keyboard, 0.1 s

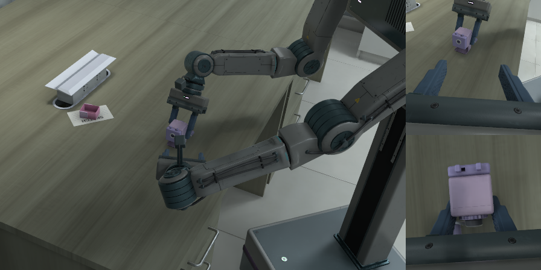R 23 974 1264, -20 87 -46, -91 0 41, 45. L 35 867 1028, 6 34 94, 100 0 -6, 74. Camera 1013, 6 61 79, 100 -10 0

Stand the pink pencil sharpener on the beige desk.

R> a2 r11 w8 e2 x10
